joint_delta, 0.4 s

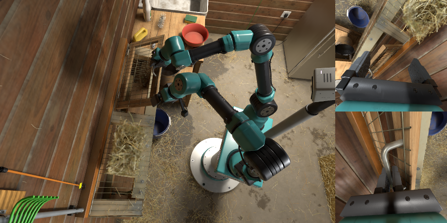R joints -24 26 93 -35 39 -62, 699 -109 1198, 54 13 -83, -81 -19 -56, 10. L joints -35 13 102 -42 63 2, 560 118 1276, 45 11 -89, 63 66 41, 94. Camera 427 527 2135, 10 -39 -92, -94 -34 4

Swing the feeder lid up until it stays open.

R493558334543562429490 L505538546370407478500
